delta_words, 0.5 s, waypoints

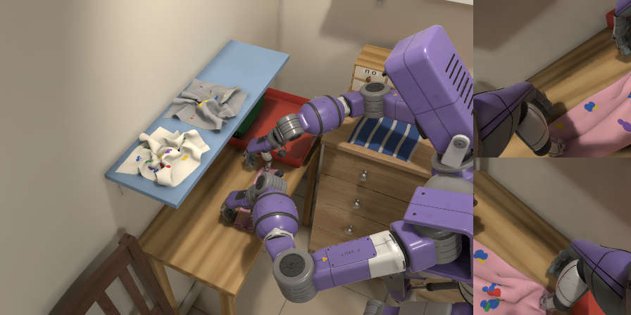R 28 1130 1001, 2 100 -1, -93 3 37, 39, tips 15 20 124, 21 73 125, 4 74 125, -13 74 122. L -32 1134 803, 3 100 -1, 93 -3 -37, 47, tips 15 -16 124, 21 -78 125, 4 -78 126, -12 -78 121. Base. Camera 1168, -3 73 68, 100 4 0

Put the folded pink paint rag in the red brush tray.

R right 5 down 14 near 8 tipnear 1 tipright 2 close 1t500500500i500500500m500500500r500499500 L left 1 down 12 away 1 tipnear 1 tipright 2 open 2t500501500i500499500m500499500r500499500 B500500500
